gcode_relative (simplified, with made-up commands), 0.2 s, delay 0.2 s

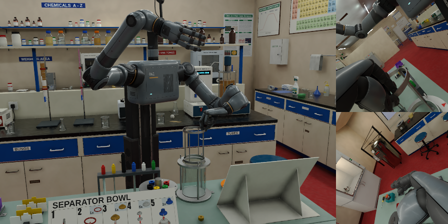R 646 -205 794, 35 91 -23, 84 -42 -35, 96, tips 17 -13 122, 29 106 123, 6 107 125, -18 107 121. L 459 22 355, -20 -36 -91, 45 79 -41, 0, tips 17 -39 122, 24 -54 125, 6 -54 124, -14 -43 56. Base. Camera 1495 -996 730, -78 59 -20, 61 79 -2

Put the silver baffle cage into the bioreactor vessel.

T2 G91 G1 X-0.6 Y-0.3 Z-5.0
